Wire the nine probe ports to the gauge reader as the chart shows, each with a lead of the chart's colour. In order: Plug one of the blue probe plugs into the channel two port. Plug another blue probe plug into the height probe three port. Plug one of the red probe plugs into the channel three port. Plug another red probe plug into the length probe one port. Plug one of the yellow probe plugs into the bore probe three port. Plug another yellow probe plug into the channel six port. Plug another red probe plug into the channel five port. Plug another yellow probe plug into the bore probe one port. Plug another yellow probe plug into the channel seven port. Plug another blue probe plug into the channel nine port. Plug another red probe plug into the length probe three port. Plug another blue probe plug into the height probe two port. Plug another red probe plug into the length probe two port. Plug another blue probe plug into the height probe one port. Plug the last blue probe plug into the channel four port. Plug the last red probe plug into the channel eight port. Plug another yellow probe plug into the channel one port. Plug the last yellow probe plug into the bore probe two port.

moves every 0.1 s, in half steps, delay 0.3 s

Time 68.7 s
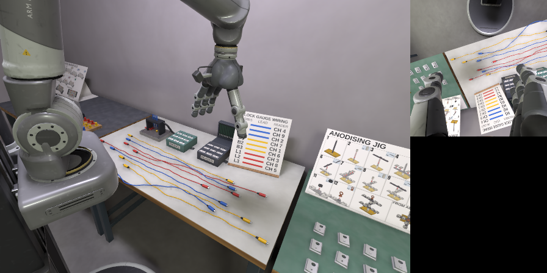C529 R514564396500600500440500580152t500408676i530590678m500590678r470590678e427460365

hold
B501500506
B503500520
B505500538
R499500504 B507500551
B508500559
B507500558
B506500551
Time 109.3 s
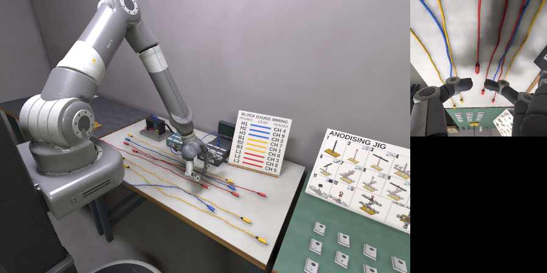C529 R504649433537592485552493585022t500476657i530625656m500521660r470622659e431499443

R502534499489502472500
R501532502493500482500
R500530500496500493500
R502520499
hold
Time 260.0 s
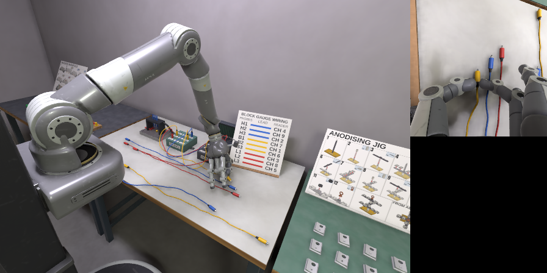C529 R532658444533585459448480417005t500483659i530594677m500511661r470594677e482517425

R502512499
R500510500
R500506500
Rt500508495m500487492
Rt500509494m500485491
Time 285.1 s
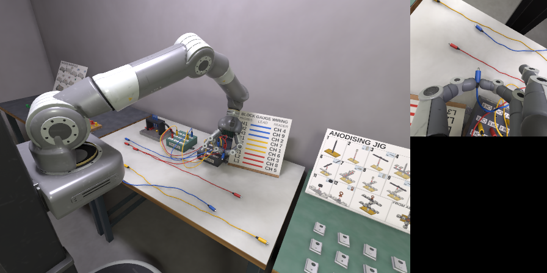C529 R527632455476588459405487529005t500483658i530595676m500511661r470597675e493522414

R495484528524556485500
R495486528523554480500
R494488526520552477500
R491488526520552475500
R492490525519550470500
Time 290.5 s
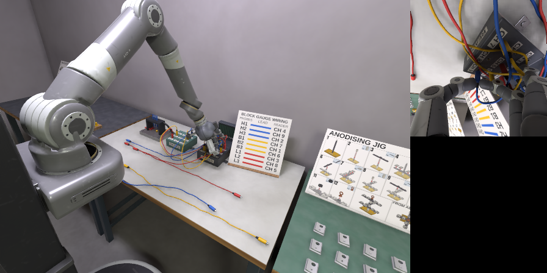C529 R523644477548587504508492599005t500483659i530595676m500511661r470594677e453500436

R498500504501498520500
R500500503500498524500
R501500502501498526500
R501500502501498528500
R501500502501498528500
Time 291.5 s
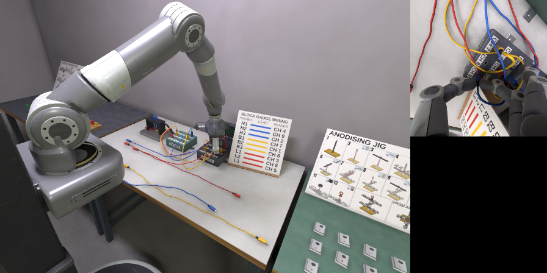C529 R522643478506600506507494600005t500483659i530595676m500511661r470594677e487507409

R503502500501498528500
R500504500500500518500
R500506500
hold
hold
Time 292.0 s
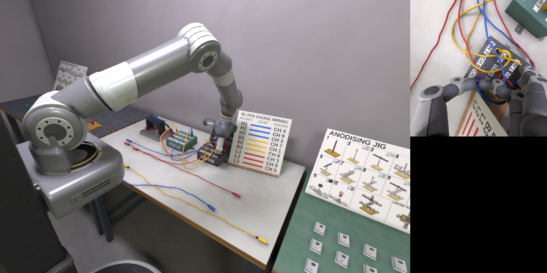C529 R522643478481598506507496600005t500483659i530595676m500511661r470594677e496518404

hold
R499512498t500520487m500471478r500501499
R497518497t500521486m500469477
R497522497
R499526498
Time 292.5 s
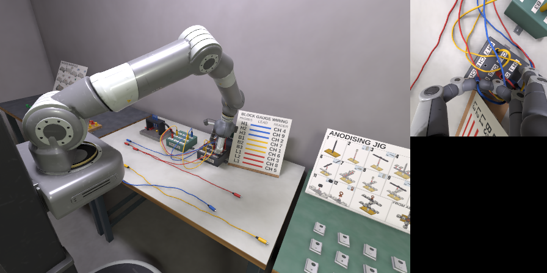C529 R522644478481598506507495600005t500483659i530595676m500511661r470594677e497518404

R497524500
hold
hold
R494518502
R493520504
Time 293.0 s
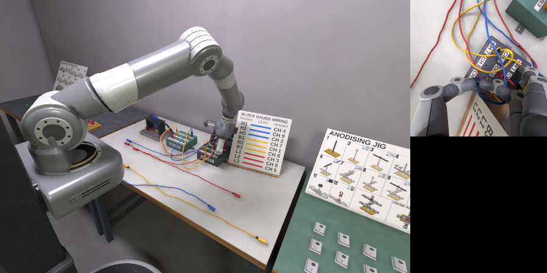C529 R522645478481598506507495600005t500483659i530595676m500511661r470595676e497519404

R493524501
R493528501
hold
hold
R493532501
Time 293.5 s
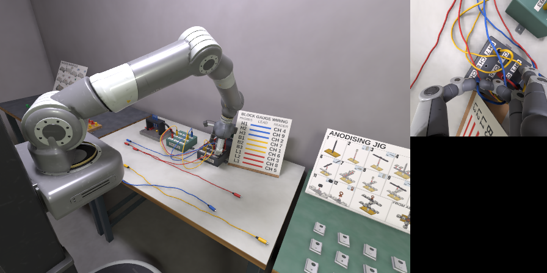C529 R522645478482598506508495600005t500483659i530595676m500511661r470595676e497519404

R493536501
R493536501
hold
hold
R496520498
R496512498
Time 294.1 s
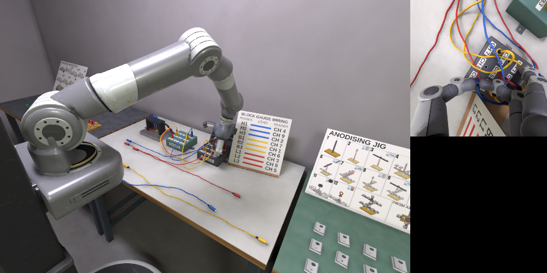C529 R521646478482598506508495600005t500483658i530595676m500511660r470595676e497520404

R496504498
R496498498
R496496498
hold
hold
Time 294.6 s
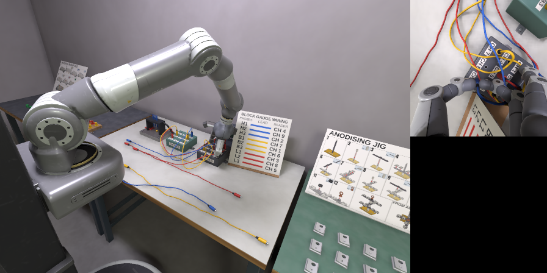C529 R521646478481598506507495600005t500483659i530595676m500511661r470595676e497519404

R497498500t500521486m500468476r500499501
R497496500
hold
hold
hold
R500494500
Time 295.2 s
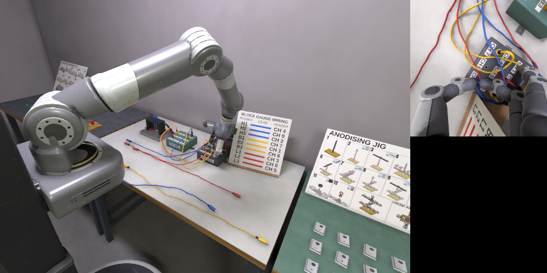C529 R521646478481598506507496600004t500484660i530595676m500511662r470595676e497519404

R500492500
Rt500522484m500467474
hold
R500498500
R500504500
R499510498
R499516498
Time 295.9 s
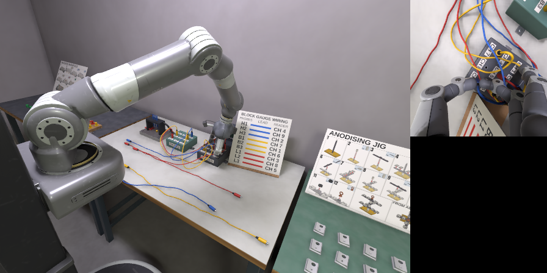C529 R521645478481598506507496600004t500484660i530595676m500511663r470595676e497518404

R499520498
R499526498
R499532498
R497534500
R497534500
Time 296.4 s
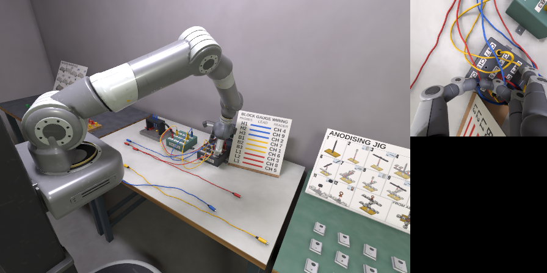C529 R521646478482598506508495600004t500484659i530595676m500512662r470595676e497519404

hold
hold
R499524498
R499514498
R496506498
R496498498
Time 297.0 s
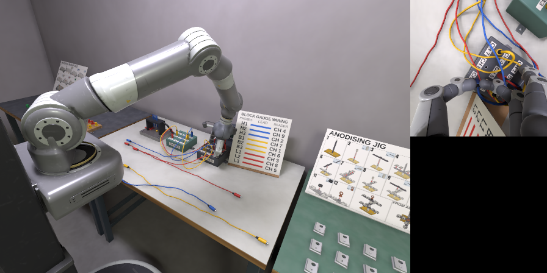C529 R521646478482598506508495600005t500483658i530595676m500512661r470595676e497519405

R496496498
hold
hold
R499500498t500520486i500503499m500470477r500503499
R499502498t500509493i500514492m500484488r500514492
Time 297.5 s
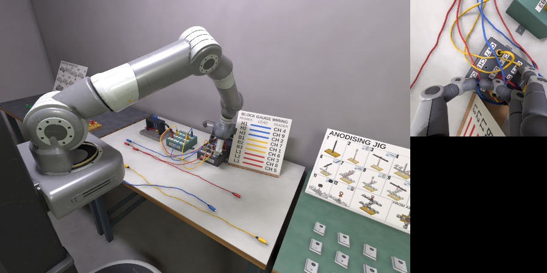C529 R521646478481598506507496600004t500484659i530595676m500512662r470595676e496518404

Rt500496499i500517491m500503496r500523486
Rt500492500i500520487m500510498r500520487
Rt500491500i500517488m500511499r500517488
R500496500t500494499i500512490m500511500
R501476502t500498499i500507494m500508500
R497452503m500507501r500502498e493474485
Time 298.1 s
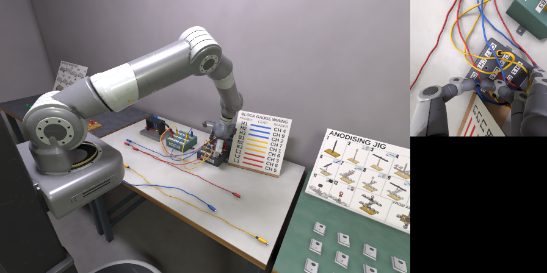C529 R521646478481598506507496600016t500478659i530618663m500518659r470619662e496519404

R487430503500504500500i500505496
R468420506501508502500m500502501
R435434513500512503500i500502498m500498500
R406456520500514503500m500496500
R390472523500516503500m500496500
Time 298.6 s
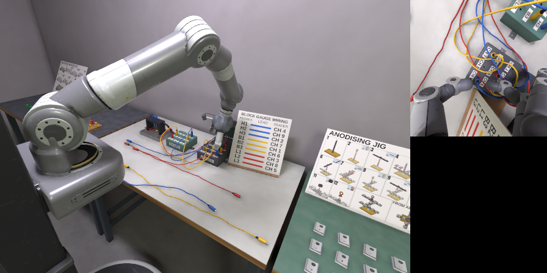C529 R517632479481598507511495599026t500476658i530624657m500526660r470624657e493509401

R386480524500516503500
R385486522500516503500
R386492524500516503500
R386496524500514503500
R385498522503514503500e463478521
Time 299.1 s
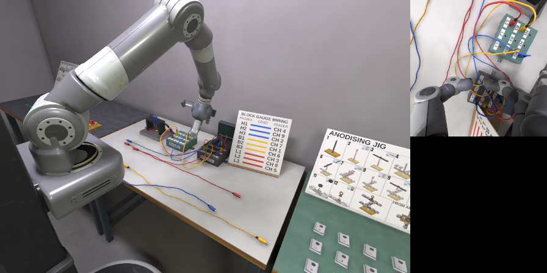C529 R492624484481598510524495597022t500476658i530625657m500522660r470624657e483497402

R385500522503516503500e461480523
R386502524501516502500
R386508524500514503500
R386512524500514503500
R388516522503516503500
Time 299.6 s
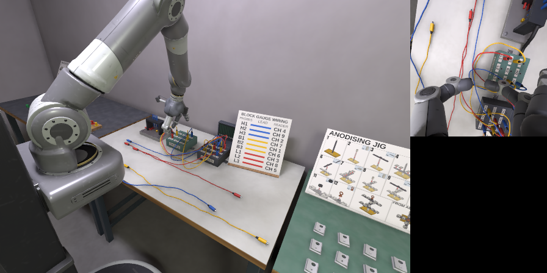C529 R460623491481597513539495592022t500476658i530625657m500522660r470624657e471489409

R389520521504516502500
R393528520501516502500
R402538518501516502500
R429550513501512502500
R458556507501510502500
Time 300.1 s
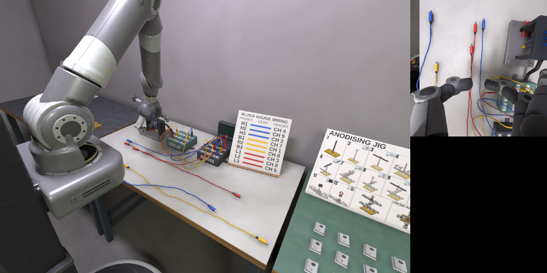C529 R429628498482597517552495585022t500476658i530625657m500522660r470624657e456486421

R486552502
R500540500
R504520499
R502506499
hold
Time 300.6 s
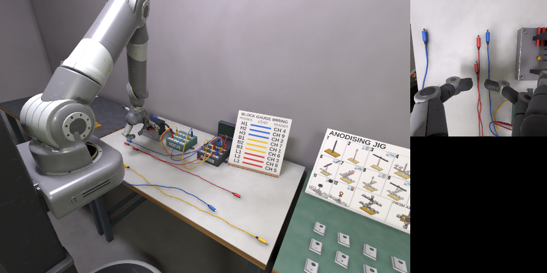C529 R415642500482597519560495580022t500476658i530625657m500522660r470624657e444493435

hold
hold
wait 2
R498514501510496505500
R498526501519492513500
R500532500521490519500
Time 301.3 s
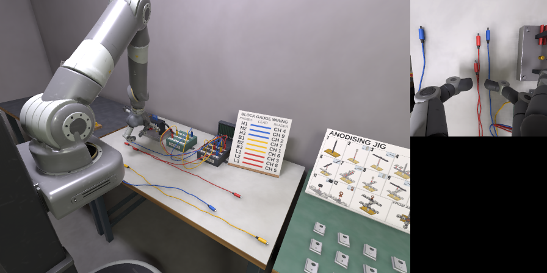C529 R415643500482596519560495580022t500476658i530625657m500522660r470624657e444494435

R498530501525488520500
R497530500527488522500
R497528500525488523500
R498528501525486523500
R500528503525486523500
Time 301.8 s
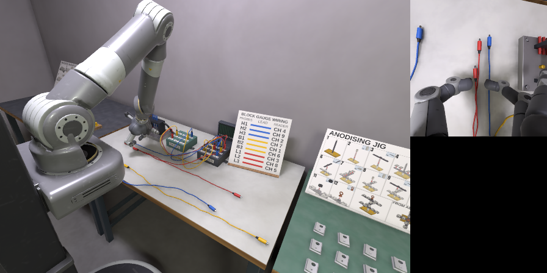C529 R414651501465587535553487584022t500476658i530625657m500522660r470624657e468507432

R501528502521488521500
R501528502518490518500
R501528502513494512500
R500526500
R499516498
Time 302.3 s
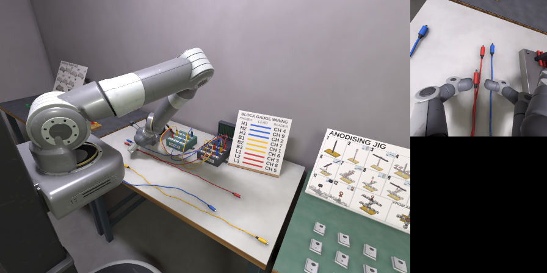C529 R413657502447572545546480586022t500476658i530625657m500522660r470624657e493533420

R500508500
hold
hold
Rt500504500m500495500
hold
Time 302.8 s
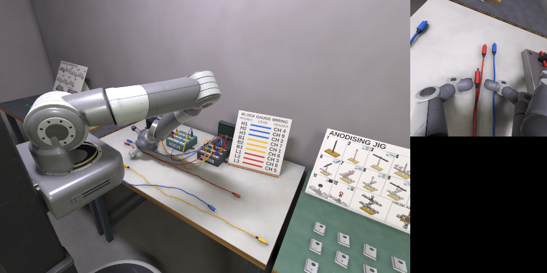C529 R413661502443568547545478586022t500477658i530625657m500522660r470624657e500548414

Rm500495500
Rt500504500m500495500
Rm500495500
Rt500504500m500495500
Rt500504500m500495500
Rt500504500m500495500
